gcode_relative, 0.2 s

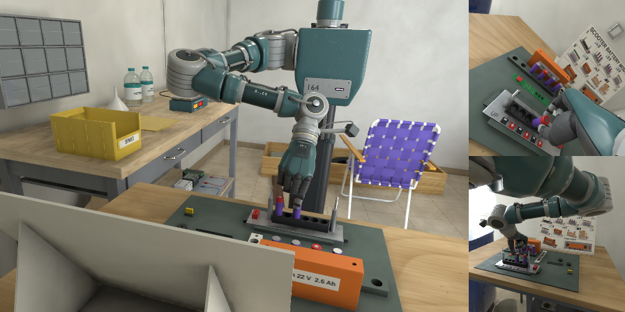R 431 -9 899, 0 -8 -100, 100 0 0, 7, tips 15 31 124, 15 61 126, 7 45 63, -10 43 56, -22 42 51. Base. Camera 1101 28 1250, -90 -26 -35, -29 96 4

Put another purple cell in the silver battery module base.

G91 G1 X0.0 Y0.0 Z0.0 A0.0 B0.0 C0.0 S9.5
M100 (thumb) -0.3 -2.4 0.2
M100 (index) -0.2 2.5 0.2
